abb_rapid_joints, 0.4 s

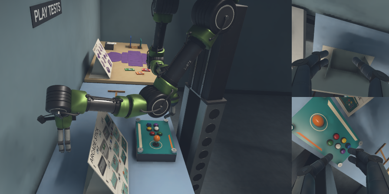R joints -80 -22 128 16 -91 134, 125 5 197, 19 -25 -95, 59 -74 32, 37, tips 0 -27 145, 12 27 147, -12 27 146. L joints 8 27 80 42 -110 91, 612 222 252, 0 -1 -100, -8 -100 1, 59, tips 0 39 145, 12 -38 146, -12 -37 146. Torso joints 844. Base. Camera 577 943 820, -31 -83 -46, -95 31 8
T_ROB_R: MoveAbsJ [-79.8,-22.2,128.0,16.1,-91.5,133.6], vmax, fine, tool0;
T_ROB_R: g_MoveTo 36.5;
T_ROB_R: Set_thumb [0.0,-27.1,145.4];
T_ROB_R: Set_index [11.5,26.5,146.6];
T_ROB_R: Set_middle [-11.5,26.5,146.3];
T_ROB_L: MoveAbsJ [7.6,26.5,79.6,42.4,-110.2,91.3], vmax, fine, tool0;
T_ROB_L: g_MoveTo 59.5;
T_ROB_L: Set_thumb [0.0,39.1,145.2];
T_ROB_L: Set_index [11.5,-37.6,146.5];
T_ROB_L: Set_middle [-11.5,-37.5,146.5];
Set_torso [843.7];
Set_base [0.0,0.0,0.0];

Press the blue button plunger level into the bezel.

T_ROB_R: MoveAbsJ [-55.1,-34.9,126.5,25.2,-83.9,106.1], vmax, fine, tool0;
T_ROB_R: g_MoveTo 17.2;
T_ROB_R: Set_thumb [0.0,-18.1,143.1];
T_ROB_R: Set_index [11.5,19.4,144.8];
T_ROB_R: Set_middle [-11.5,19.7,145.3];
T_ROB_L: MoveAbsJ [7.6,26.5,79.7,42.4,-110.2,91.3], vmax, fine, tool0;
T_ROB_L: g_MoveTo 60.1;
T_ROB_L: Set_thumb [0.0,38.8,145.2];
T_ROB_L: Set_index [11.5,-37.9,146.5];
T_ROB_L: Set_middle [-11.5,-37.8,146.5];
Set_base [0.0,-0.1,0.0];
